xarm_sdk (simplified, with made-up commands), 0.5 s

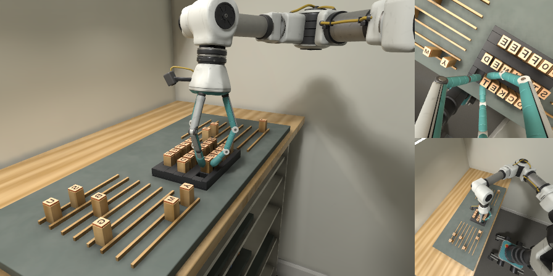R 432 -111 65, -1 17 -99, 1 -99 -17, 17, tips 0 -13 198, 15 6 199, -15 5 199. Base. Camera 154 386 339, 45 -82 -36, -88 -48 -1
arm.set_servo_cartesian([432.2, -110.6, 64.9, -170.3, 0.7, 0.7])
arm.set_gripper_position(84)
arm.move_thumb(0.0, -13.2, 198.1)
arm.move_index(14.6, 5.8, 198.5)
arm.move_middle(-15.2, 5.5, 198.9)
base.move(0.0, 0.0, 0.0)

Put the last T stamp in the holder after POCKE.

arm.set_servo_cartesian([431.7, -110.2, 62.2, -170.3, 0.6, 0.7])
arm.set_gripper_position(9)
arm.move_thumb(0.0, -13.0, 198.1)
arm.move_index(8.0, 5.2, 196.8)
arm.move_middle(-8.1, 4.7, 197.5)
